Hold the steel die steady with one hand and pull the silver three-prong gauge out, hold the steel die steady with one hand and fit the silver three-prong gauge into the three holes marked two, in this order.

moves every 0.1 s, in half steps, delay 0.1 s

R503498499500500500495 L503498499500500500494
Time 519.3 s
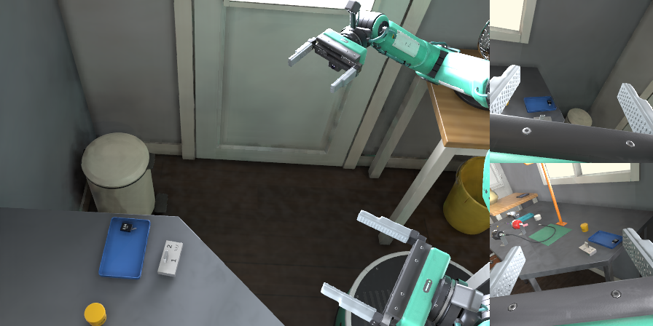C555 R551689448432507427428507569110e658739518 L547655328413507550548484586110e619716238

R496502492 L496506502
R481510482503498499492 L486520507498502499482
R464518468507496497500 L471536514495502497500
R451526457509494497488 L459550518493502496484
R440534450509492497500 L449562521494504494500
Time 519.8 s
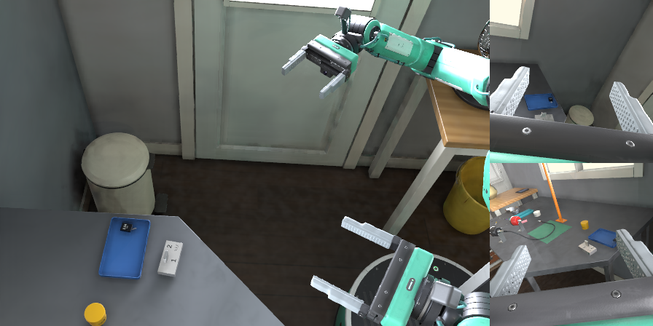C555 R545692443434510426426506567087e654736519 L542660330414509550549486586081e619717240

R433538442509492497489 L444570525493506493484e489530527
R429540437512490496500 L440574527493506493500
R430542436513490495488 L440576527493504493484
R430542436513490495500 L442576526490504493500
R432544437513490495489 L443574527490506493484
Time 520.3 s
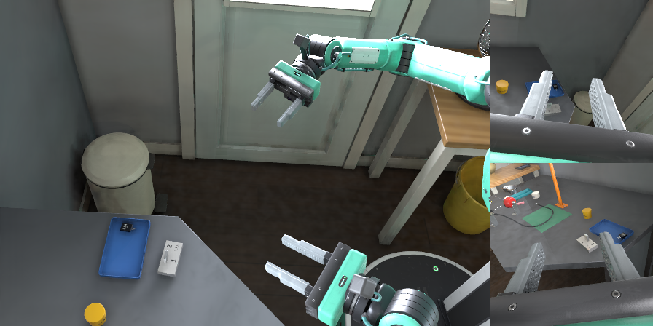C555 R525704427441521422420502561062e631731516 L525681338417519553552488585042e615724246

R433544435515488496500 L443574527491506492500e480514530
R431544434515488496488 L445576528491506492484e478514533
R433544435515488496500 L446576526490506490500e476502528
R434546434516488494500 L444576525490506490500e473478515
R453532451511492495500 L460554519492504494500e475454495
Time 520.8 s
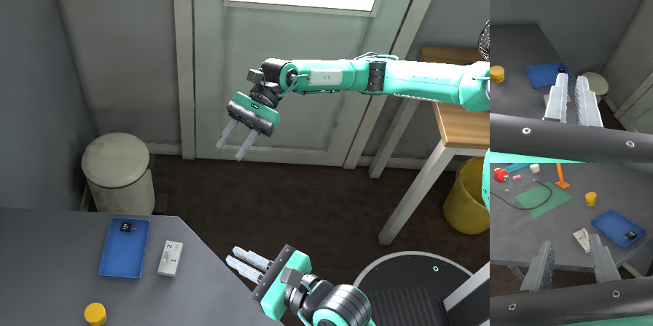C555 R506717409452534419414499551039e607735499 L508703345423531556556492582010e610727254

R481512478 L486522507e485434473
R501500496502500501500 Le491420463
R506496499502500501500 Le492416466
R503498499 Le492418473
L499500497e492418480
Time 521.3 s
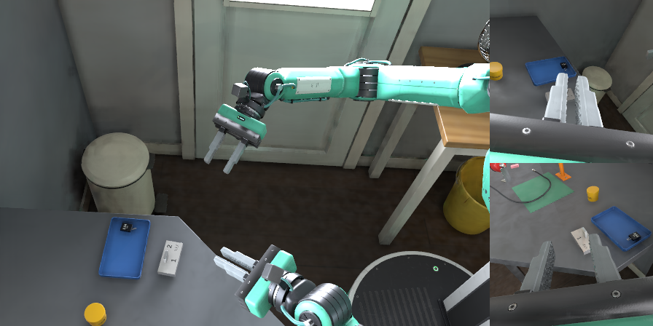C555 R501720405454537419413498549039e600735493 L505708347424533555557493582010e606709248

Le494420484
Le491420492
Le494426494
Le492426502
R503498499e496504495 Le492428504
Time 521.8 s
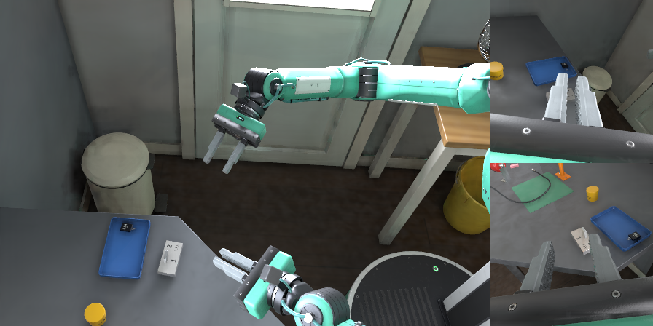C555 R501720405454538419413498549039e600735493 L505708347424533556557493582010e604688243

Re497504493 L503498499e493434507
Le492438512
Le494442513
Le495444514
Le492452519
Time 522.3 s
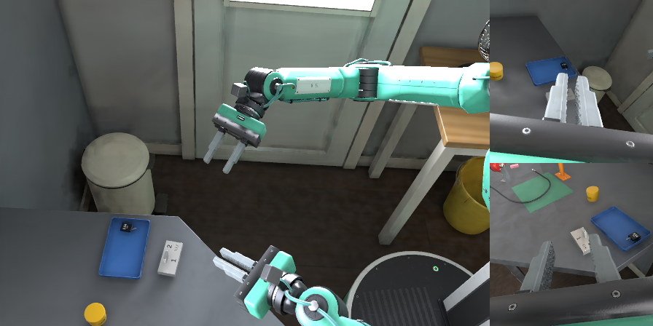C555 R501720405454538419413498549039e600735492 L505708347424534556557493582010e603670245

Le496450517
L503498499e494454520
Le494460520
Le494464520
Le494462523
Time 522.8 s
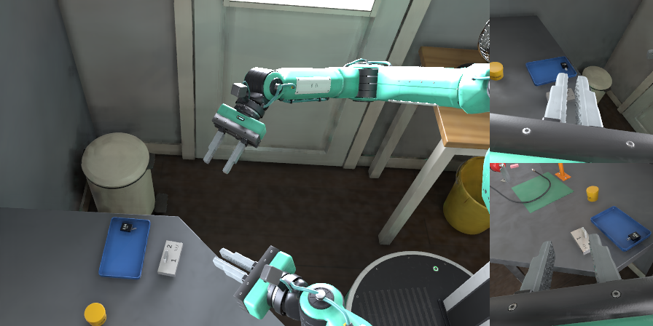C555 R501720405454538419413498549039e600735492 L505708347424534556557493582010e603658249

Le494464523
Le494466523
Le496466524
R501500496500500500493 L500502500500500500490e493470529
R476518474507494497500 L481530511495502497500
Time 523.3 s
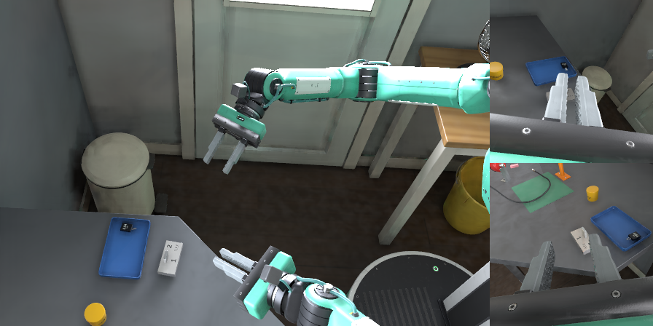C555 R501720405454538419413498549038e600735492 L505708347424534556557493582010e602647254

R449538451513488495500 L457560521490504490500
R436552437519486493500 L444582525487506487500
R439556437522484493500 L446584526486508488500
R446556437523482491500 L450580527486510488500
R452556439524482492500 L455580527485510487500
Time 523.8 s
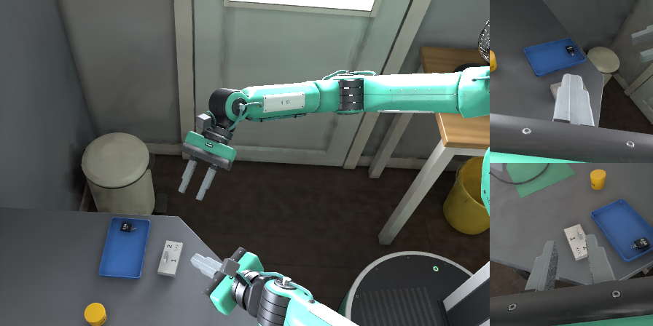C555 R486733391467552421407497537032e586731477 L492727353431547556561496579000e592652268

R459556446524480492500 L460578524483508486500
R468552454524482492500 L465576522483508486500
R482542466522484493500 L473564518485508487500
R492532476519488493500 L481552514485508490500
R498522484513490495500 L490534510488506492500
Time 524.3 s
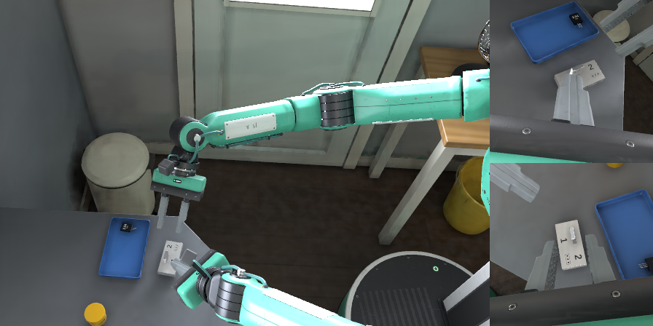C555 R477748378485569429402499520032e572719453 L481747360443563553568499573000e582664286

R501516491509492497500 L497522508492504494500
R502508497 L499510502495502497500
R504500498
hold
hold
hold
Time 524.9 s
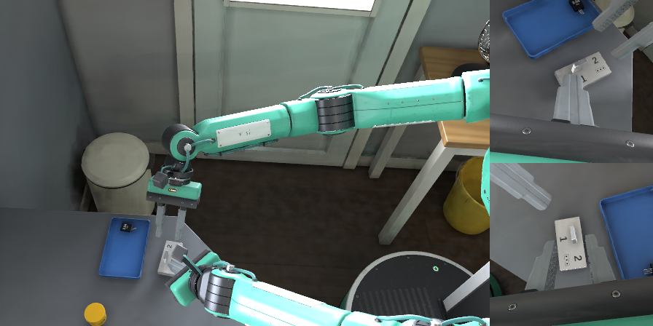C555 R476751376490573433401500515032e569715446 L480752361448568551570500571000e579667293

hold
R504496501 L504496498
R506494499
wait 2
R504498501
hold
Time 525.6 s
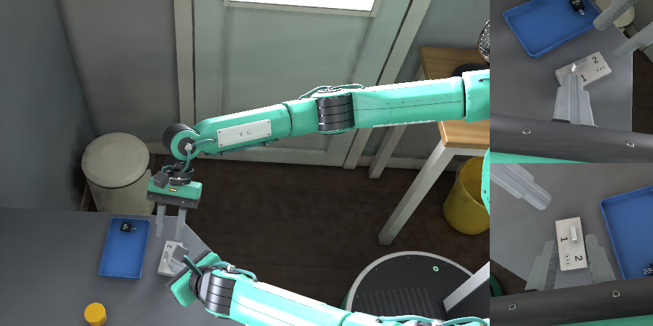C555 R477751376490573433401500515032e569715447 L480752361448568551570500571000e579667293

R502504497500500500494 L501502503
R500514493 L497510508
R499524487502500501487 L493520510
R498534484 L490530510
R499534480 L490532510
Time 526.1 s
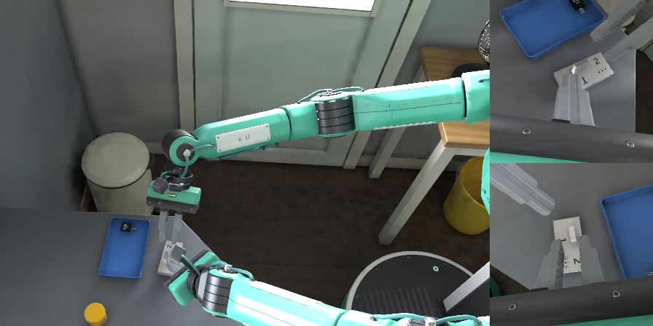C555 R476755374490574433401500515018e569715444 L478756362448568551570500571000e579670295

R501530481 L494530508
R501520484 L496520507
R502514489 L498514506
R503508492 L501508503500498500500
L502502501
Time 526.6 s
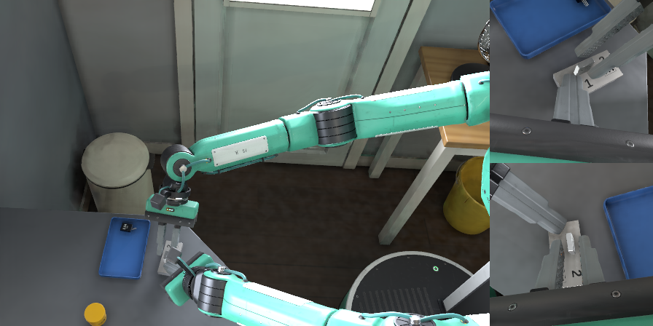C555 R475763370490574433401500515018e569716438 L476763364448568551570500572000e578678298

hold
hold
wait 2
R504498501500500500482 L503502499
L503510499
R504496501 L503514499
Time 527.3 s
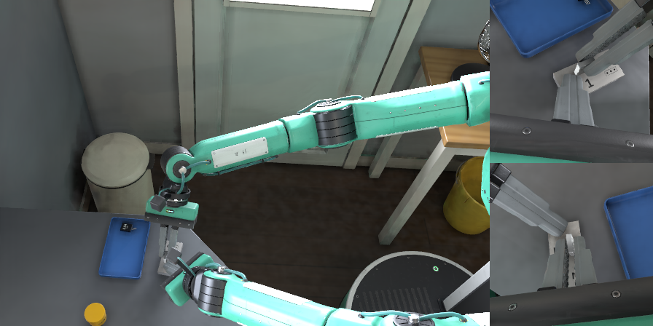C555 R475763369490574433401500515005e569716437 L476764364447568551569500572000e578679299

L503514499
L506518499
L507520500
R503494499
R503492499
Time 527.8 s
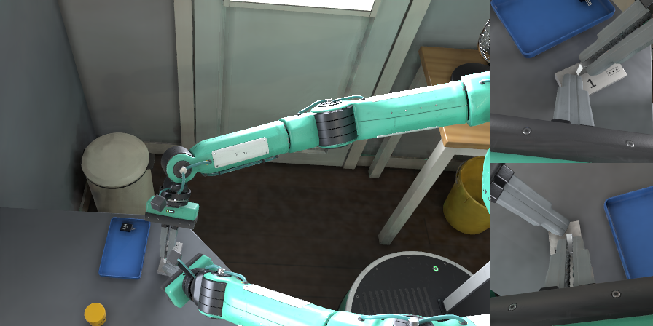C555 R475763369489574433401499515005e569716437 L476764364446567551569500572000e578681299

R503488499
R504484501
R504480501
R504480501
R503484499
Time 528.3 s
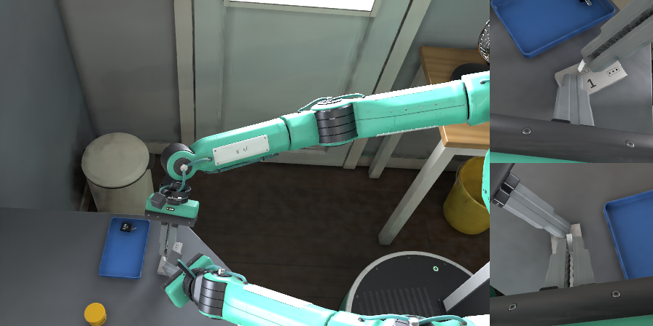C555 R475760369489574433401499515005e569715438 L476764364446567551569500572000e578681299

R500488500
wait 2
R503500499
hold
R503498502
R508498510
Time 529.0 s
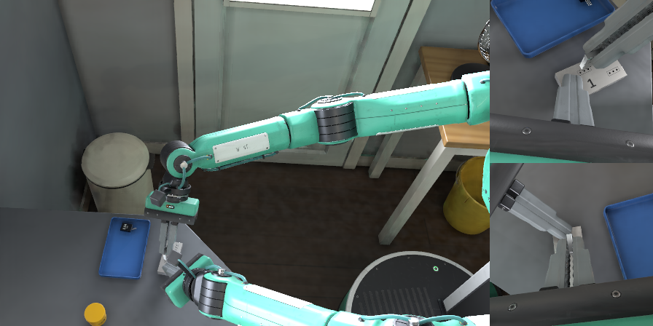C555 R475758369490574433401500515005e569714438 L476764364446567551569500572000e578681299

R513500516
R519502525
R523502530
R518504527
R513504516
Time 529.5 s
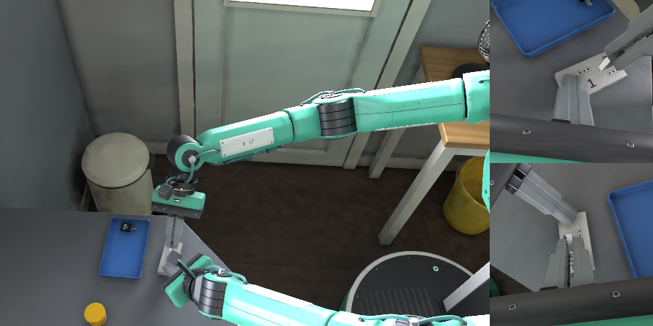C555 R479758374489574434401499515005e571719447 L476764364446567551569500572000e578681299

R508502506
hold
hold
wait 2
R498500499
R497500501
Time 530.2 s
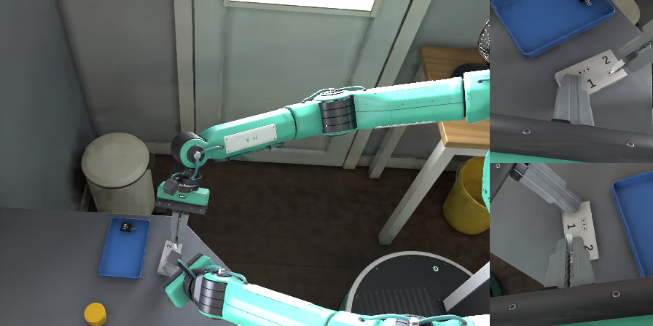C555 R481759377489574433401500515005e572721450 L476764364446567551569500572000e578681299

hold
hold
hold
R501502498
R503504499
R503504499
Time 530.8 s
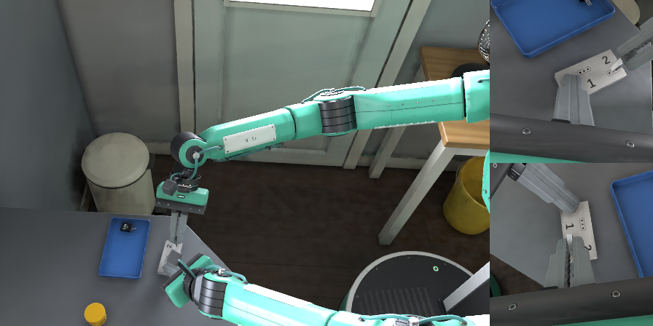C555 R480759377490574433401500515005e572720449 L476764364446567551569500572000e578681299

R500504500
R500504500
R500506500
R502508501
R500512500
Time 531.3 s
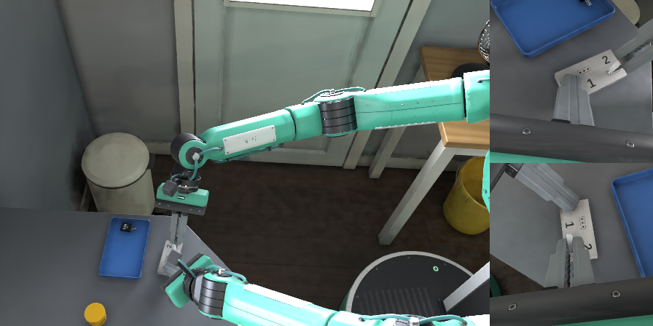C555 R480760377490574433401500515005e572721449 L476764364446567551569500572000e578681299

R501514498
R501516498
R501516498
R500518500
R503518499
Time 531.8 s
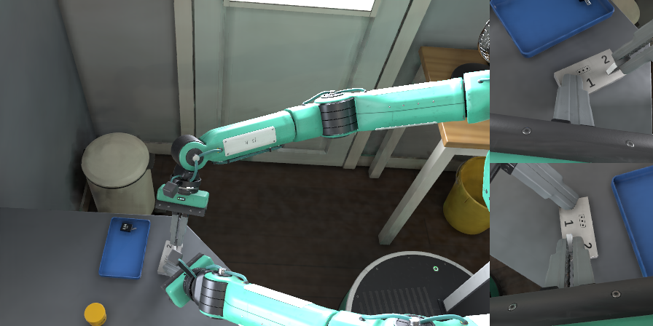C555 R480762377489573433401499515005e572721449 L476764364446567551569500572000e578681299

R503512499
R503506499
R503500499
R503498499501500498500
hold
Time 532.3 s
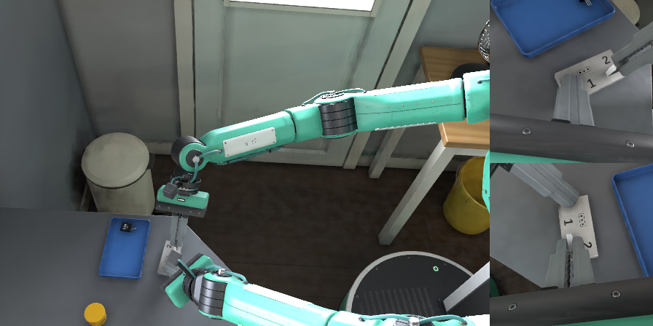C555 R480763377489574433401499515005e572722449 L476764364446567551569500572000e578681299

hold
R503498499500500500521
hold
R500498500
hold
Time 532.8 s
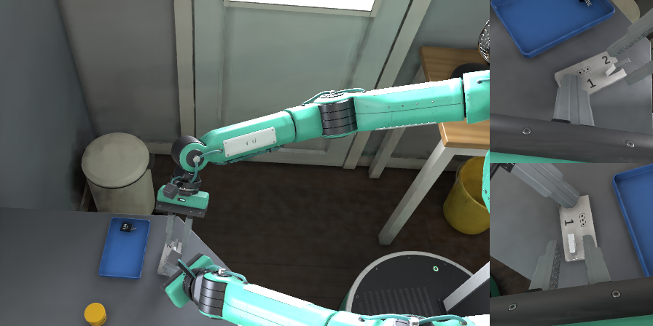C555 R481763377489574433401500516026e572722449 L476764364446567551569500572000e578681299

hold
hold
R503498499 L506516502
R502498501 L506506502
R501492506 L507494500498502496510
R505478511 L508478498
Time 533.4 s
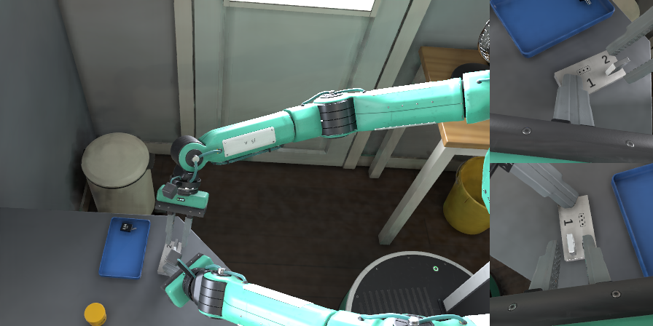C555 R480763377490574433401500515026e572722449 L476764364447568551569500572000e578681299

R508460520 L512458493500500500519
R510444528e499490519 L520440485499500502500
R510432538 L532432474499500502511
R511426544 L540430462
R509428544 L542440459
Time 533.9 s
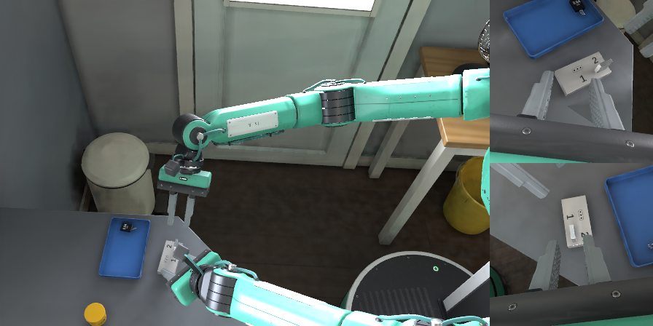C555 R481751384489574433401500516026e573720456 L480752361447568551569500572040e579667293

R508442534 L537454467
R507462522 L525472478
R503484509 L511488491
R502496501
hold
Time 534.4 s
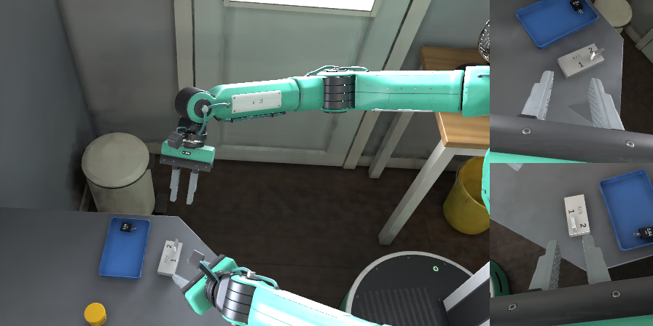C555 R483739392489574433401500516026e573716464 L488742354447568551569500572040e584654284

L503498499
hold
hold
R506498499
hold
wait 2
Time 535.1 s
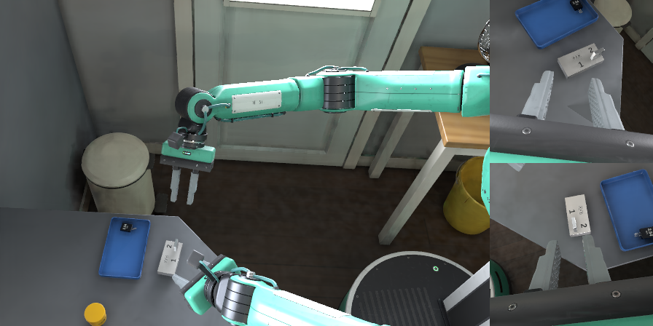C555 R483739392489574433401500515026e573716464 L487742354447568551569500572040e584655284

hold
hold
hold
hold
hold
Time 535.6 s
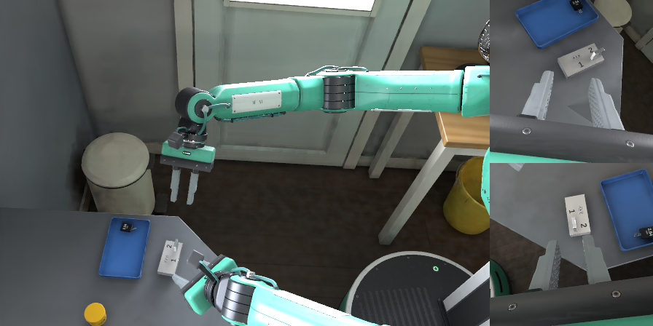C555 R483739392489574433401500515026e573716464 L487742354447568551569500572040e584655284

hold
hold
hold
hold
hold
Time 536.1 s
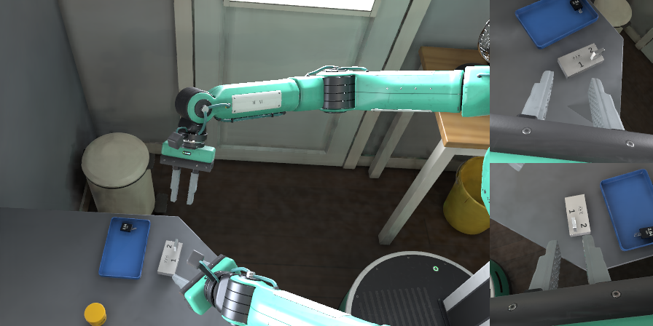C555 R483739392489574433401500515026e573716464 L487742354447568551569500572040e584655284

done
